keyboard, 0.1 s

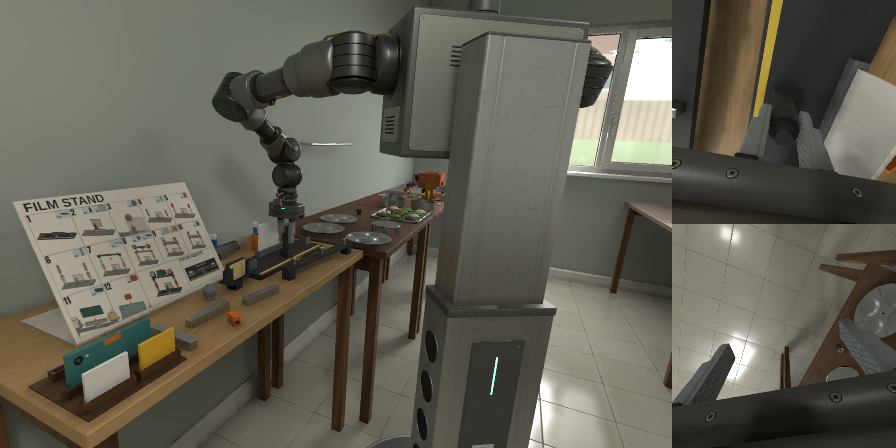R 474 48 1369, 0 100 0, -99 0 -13, 110. L -150 340 1197, 0 100 1, -90 0 43, 27. Camera 417, 1 23 97, 100 -4 0

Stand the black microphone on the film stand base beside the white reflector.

L> z13
